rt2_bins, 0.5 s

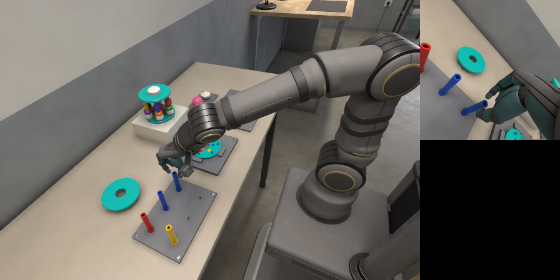R 440 176 86, 0 0 -100, 100 -1 0, 13, tips 13 22 105, 13 58 106, 5 37 63. Base. Camera 163 454 545, 36 -63 -68, -90 -44 -7

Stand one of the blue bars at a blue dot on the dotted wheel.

0 128 128 118 128 128 128 248 128 134 127 129 121 127 128 128 127 128 128 128
